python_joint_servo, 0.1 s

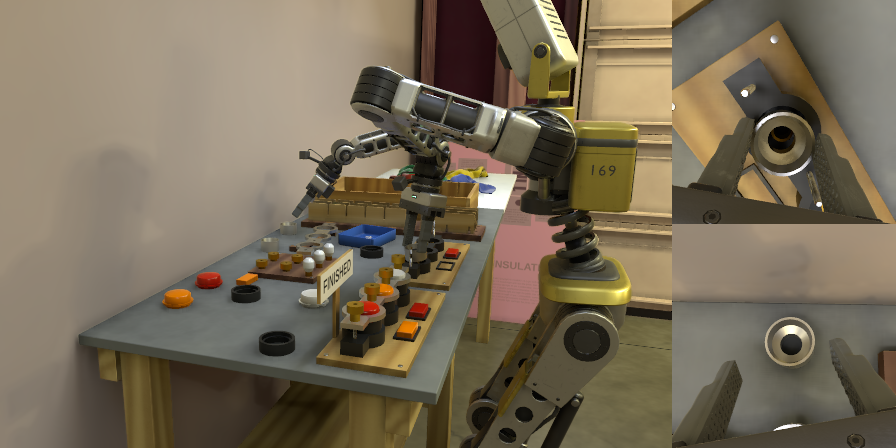R joints 91 35 -108 62 -93 39 19, 685 -244 71, 59 15 -80, 24 -97 0, 70. L joints 109 12 -113 124 -90 73 154, 299 37 72, 13 12 -98, 70 -72 0, 47. Torso joints 410. Base. Camera 65 1339 417, 30 -93 -22, -95 -31 0
right.servo_j([1.583, 0.614, -1.887, 1.090, -1.619, 0.673, 0.328])
right.gripper.move(0.070)
left.servo_j([1.900, 0.205, -1.978, 2.171, -1.568, 1.275, 2.683])
left.gripper.move(0.047)
torso.move(0.410)
base.move(0.000, 0.000, 0.000)

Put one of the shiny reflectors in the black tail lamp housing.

left.servo_j([1.894, 0.205, -1.985, 2.168, -1.577, 1.271, 2.682])
left.gripper.move(0.044)
